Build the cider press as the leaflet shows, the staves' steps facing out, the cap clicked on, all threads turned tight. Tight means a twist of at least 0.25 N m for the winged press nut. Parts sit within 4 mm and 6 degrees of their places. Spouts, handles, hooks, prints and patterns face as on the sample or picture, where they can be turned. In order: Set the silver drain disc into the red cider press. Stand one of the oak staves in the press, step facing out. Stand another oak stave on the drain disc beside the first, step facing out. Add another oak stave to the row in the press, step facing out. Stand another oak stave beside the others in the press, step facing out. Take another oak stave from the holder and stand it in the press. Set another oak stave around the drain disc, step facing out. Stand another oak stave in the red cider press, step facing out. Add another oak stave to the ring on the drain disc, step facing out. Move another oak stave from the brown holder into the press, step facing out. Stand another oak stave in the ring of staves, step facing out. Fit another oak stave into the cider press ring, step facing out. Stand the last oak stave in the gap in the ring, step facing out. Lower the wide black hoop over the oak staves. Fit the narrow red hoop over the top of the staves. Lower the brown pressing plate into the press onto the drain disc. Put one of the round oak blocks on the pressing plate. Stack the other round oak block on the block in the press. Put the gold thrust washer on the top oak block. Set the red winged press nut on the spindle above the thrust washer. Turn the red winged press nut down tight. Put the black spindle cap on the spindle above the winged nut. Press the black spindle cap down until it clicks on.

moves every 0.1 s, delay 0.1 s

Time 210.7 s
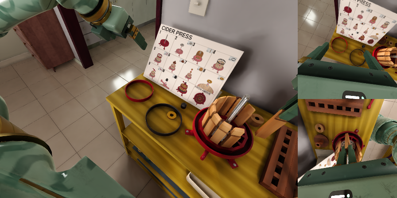C550 R586576299494600501466499406008e618538233 L486553354536577553583500444110e398536320

R467502491500464502500
R478512494501467502500
R489521497501471502500
R496521498501481502500
R498515499501491501500
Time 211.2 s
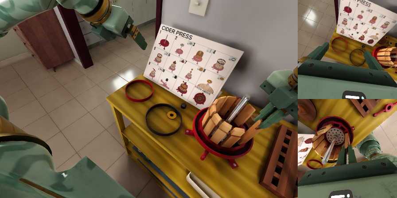C550 R574582296492600497526499403008e616538237 L486553354536577553583500444110e398536320

R500508499
R500503499
R500501500
hold
hold
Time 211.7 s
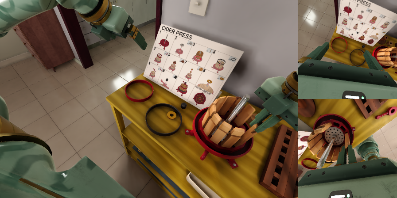C550 R574585296492600498530500405008e616540236 L486553354536577553583500444110e398536320

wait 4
R500502501499500499500
R499505503
R499505503
R499504500
R499504499
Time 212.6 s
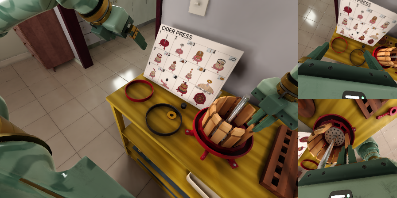C550 R574587297493600497530499405008e615541237 L486553354536577553583500444110e398536320

R499506499
R499509499
R500511499
R500509500
R500507500
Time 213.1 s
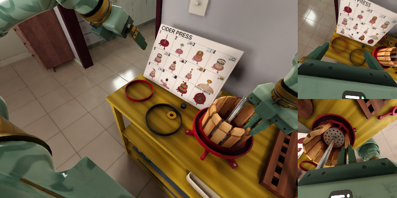C550 R573592297493600497530499405008e615543237 L486553354536577553583500444110e398536320

R500504499
hold
hold
R500500500500500500519
hold
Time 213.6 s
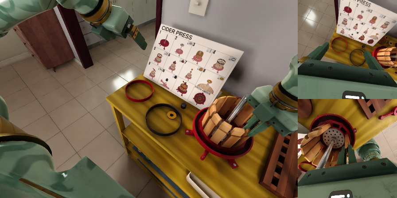C550 R574593297493600497530499405013e615545237 L486553354536577553583500444110e398536320

hold
hold
hold
hold
hold
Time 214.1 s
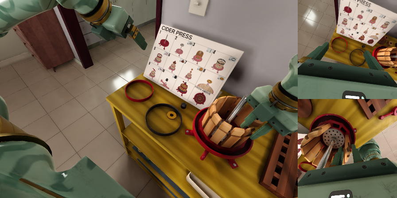C550 R574594297493600497530499405027e615545237 L486553354536577553583500444110e398536320

R500492499
R500482499500499500500
R503470497500496499500
R507464493501493499500
R520474481501489499500
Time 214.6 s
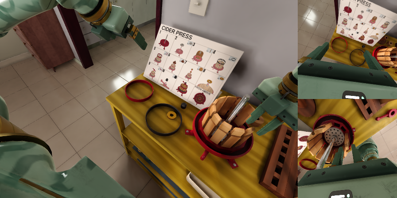C550 R575584296494600497534499406027e615540237 L486553354536577553583500444110e398536320

R534489468501487498500
R541500462501487498500
R541504462501488499500
R540507462501488499500
R540508463501488498500
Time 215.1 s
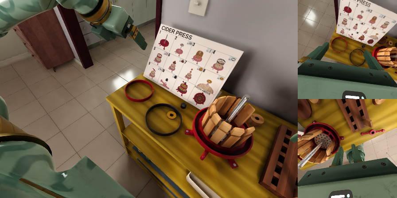C550 R593581279496600498554501416027e624534218 L486553354536577553583500444110e398536320

R540511463501488498500
R538515465501488498500
R528523474501488498500
R517529484501490499500
R507526493500494499500
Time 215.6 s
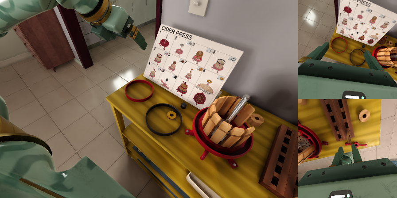C549 R612592262499600500572501431027e628538191 L486553354536577553583500444110e398536320

R502518498500497499500
R500509500
hold
R500500500
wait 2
R499505502500501500500
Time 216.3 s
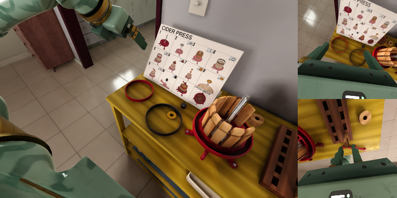C550 R612597261500600500574500433027e628540191 L486553354536577553583500444110e398536320

R499512504500502500500
R499517503
R499518502500501500500
R500514501
R500509500
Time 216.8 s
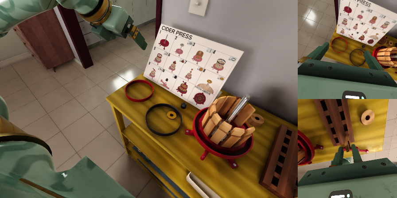C550 R612604263500600500573500431027e628543192 L486553354536577553583500444110e398536320

R500505500
hold
hold
hold
R500499499500500500474
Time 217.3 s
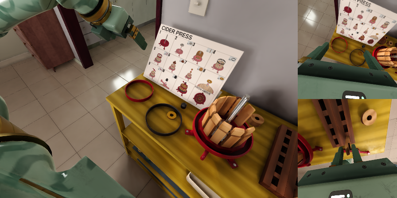C550 R612606263500600500573500431027e628544193 L486553354536577553583500444110e398536320

hold
hold
hold
R499496500
R499489500
R499478500
